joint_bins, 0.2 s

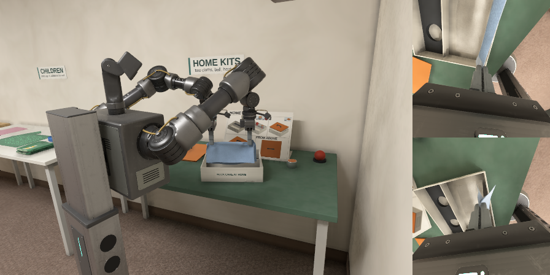R joints 126 21 -131 87 -66 35 28, 582 -246 203, 0 0 -100, -83 -55 0, 2. L joints 123 -15 -108 77 -70 37 -53, 480 -90 205, 0 0 -100, -83 -55 0, 2. Torso joints 650. Base. Camera -440 -890 594, 71 64 -29, 66 -75 -5

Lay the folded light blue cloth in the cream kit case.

114 136 138 136 126 110 132 0 116 127 127 135 133 113 137 4 128 128 128 128
